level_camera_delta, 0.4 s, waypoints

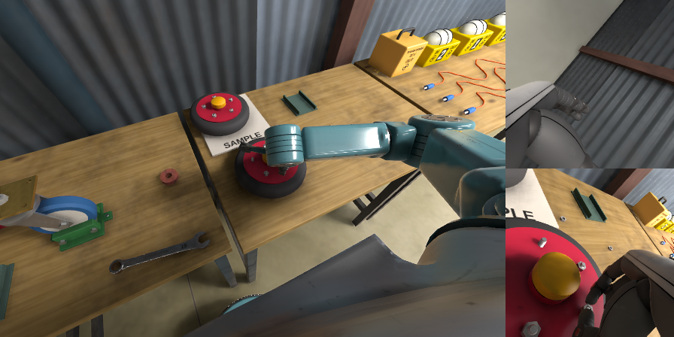R 97 478 353, 0 100 0, 52 0 85, 2, tips 17 34 106, 19 58 108, 6 45 63. L -552 -96 72, -35 -2 94, 90 26 34, 96, tips 15 12 123, 21 -106 124, 4 -106 125. Base. Head -25 54. Camera 535, 0 81 59, 100 0 0

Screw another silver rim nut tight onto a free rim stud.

R502500499500557500498t501504498i500495498m500500501 L500500500500500500500 B500500500 E502500
